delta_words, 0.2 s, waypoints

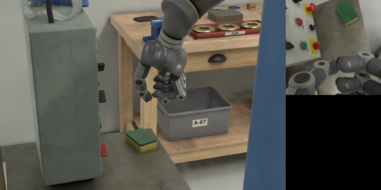R 17 513 1131, -28 91 30, 96 28 2, 0, tips 0 0 176, 30 14 133, 0 15 132, -30 14 133. Camera 782, 0 41 91, 100 0 0

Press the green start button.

R left 1 down 12 away 6 tipaway 5 ccw 7 tipleft 2t500500500i500500500m500501501r500500500
